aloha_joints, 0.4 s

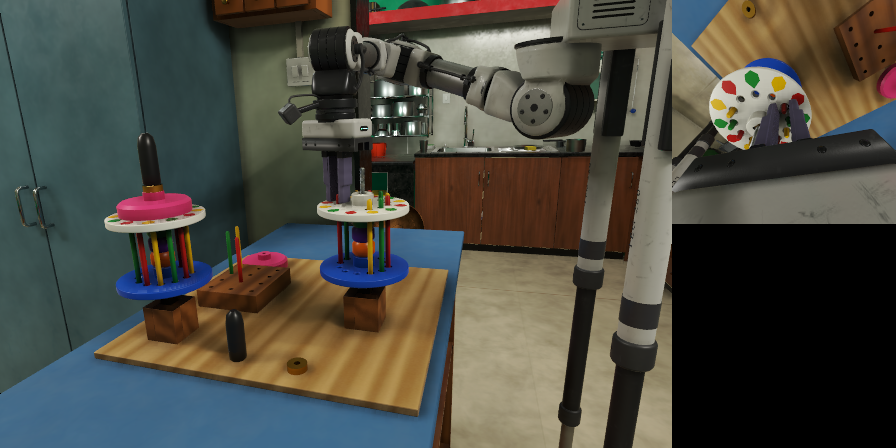R joints 35 107 -83 125 -72 86 23, 574 192 1039, 0 1 -100, 92 -39 0, 16. Torso joints 686. Base. Camera 351 862 1172, 31 -92 -25, -95 -31 -4
[0.616, 1.865, -1.442, 2.178, -1.259, 1.499, 0.399, 0.14, 0.686, 0.000, 0.000, 0.000]

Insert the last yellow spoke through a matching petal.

[0.629, 1.885, -1.398, 2.140, -1.215, 1.535, 0.360, 0.22, 0.686, 0.000, 0.000, 0.000]
